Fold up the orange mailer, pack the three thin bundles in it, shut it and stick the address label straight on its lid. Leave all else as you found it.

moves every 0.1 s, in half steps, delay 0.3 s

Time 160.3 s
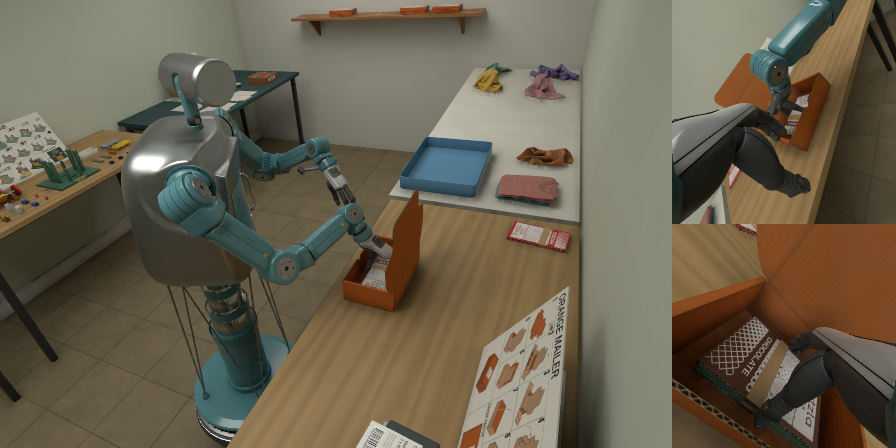C534 R519730514496600496590502457096t514492624i521611620m504611623e447686475 L491698568520598492450517585074t515498625i521409625m504409625e415683626

Rt503536502
hold
Rt502527503i499486504m500488502
Rt499508502i500495502m500496501
Rt498499500i500501500m500501500
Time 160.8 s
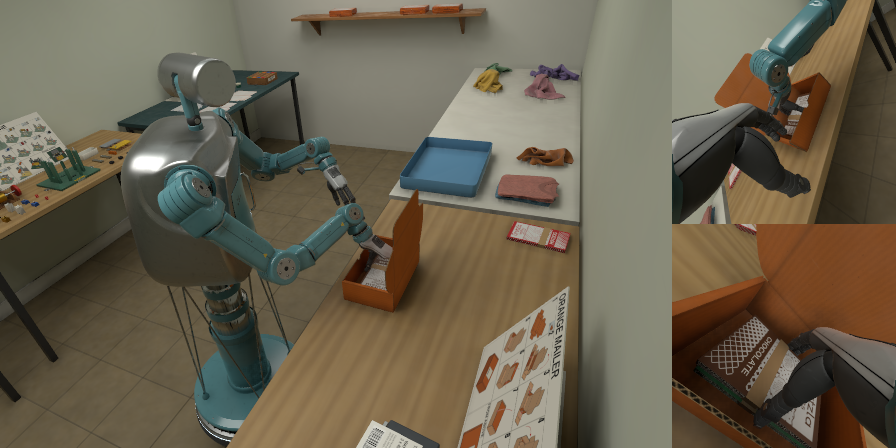C534 R519730514496600496590502457096t516493625i521611620m504611623e447686475 L491698568520598492450517585074t515498625i521409625m504409625e415683626

Rt499499499i500501499m500501499
Rt499499500i500502499m500502499
Rt499499500i500502498m500502498
Rt500494497i500505496m500505496
Rt500490495i500506496
Ri500504498
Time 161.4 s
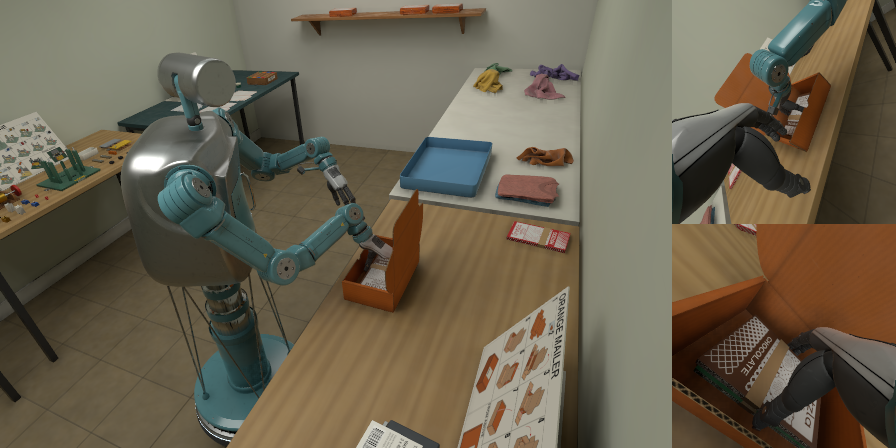C534 R519730514496600496590502457096t515489623i521614619m504613622e447686475 L491698568520598492450517585074t515498625i521409625m504409625e415683626

Rt500495497i500501500m500503498
R502494501i500498502
R499466498501500502500i500497502m500499501
R497434495i500496503
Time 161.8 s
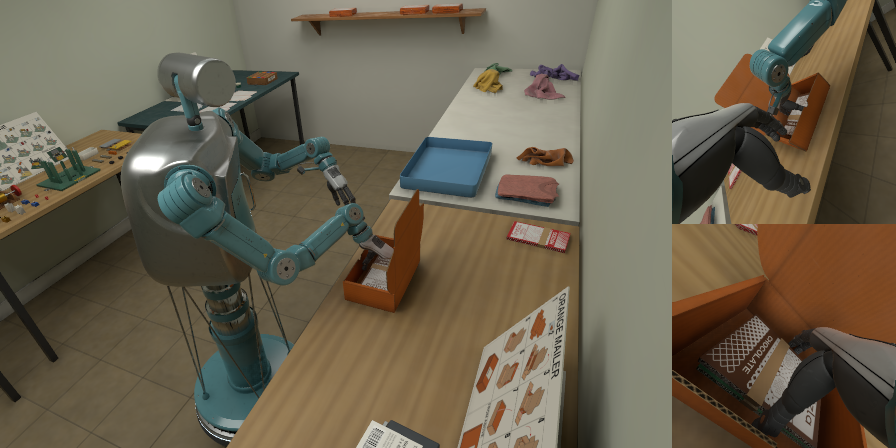C534 R519730514496600496590502457096t515482619i521619616m504616619e447686475 L491698568520598492450517585074t515498625i521409625m504409625e415683626

R497412495i500499501m500501500
R498410499499500502500t500508502i500495502m500498500
R499442502t500516504i500491503m500495501
R500480500t500516504i500491503m500494501
